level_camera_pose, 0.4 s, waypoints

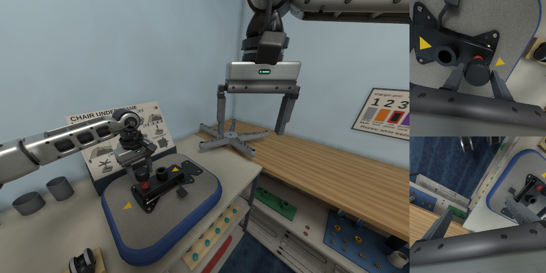R 94 114 261, 0 100 0, -100 0 3, 110. L -232 350 386, 1 100 1, -65 1 -76, 54. Base. Head 2 27. Camera 545, 0 46 89, 100 0 0
R524528315500600500400500503110 L442587346501600501435501424054 B500500500 E500500

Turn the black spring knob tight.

L442587346501600501515501401054
